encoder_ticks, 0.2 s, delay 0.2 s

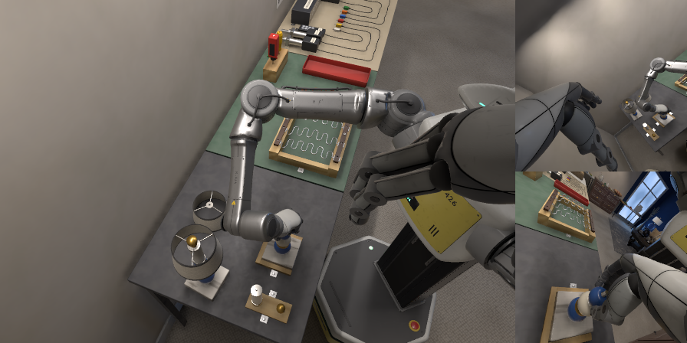R joints 88 44 -102 95 -60 89 38, 451 -140 923, -1 1 -100, -94 -35 1, 34, tips 14 24 134, 26 73 135, 6 74 135, -11 46 60. L joints 143 56 -62 51 119 -114 6, 485 204 1665, 0 0 -100, -70 71 0, 104, tips 9 10 133, 25 -112 135, 6 -113 135, -11 -113 131. Torso joints 731. Base. Camera 666 278 1915, -17 -55 -82, -95 32 -1
3046,2549,882,3127,1366,3056,2480,34,14,24,134,26,73,135,6,74,135,-11,46,60,3672,2683,1345,2625,3399,751,2115,104,9,10,133,25,-112,135,6,-113,135,-11,-113,131,731,0,0,2048

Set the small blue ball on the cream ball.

3045,2550,882,3126,1367,3054,2483,37,14,22,134,26,75,135,6,75,135,-11,45,61,3672,2683,1345,2624,3398,751,2114,104,9,10,133,25,-112,135,6,-113,135,-11,-113,131,731,0,0,2048
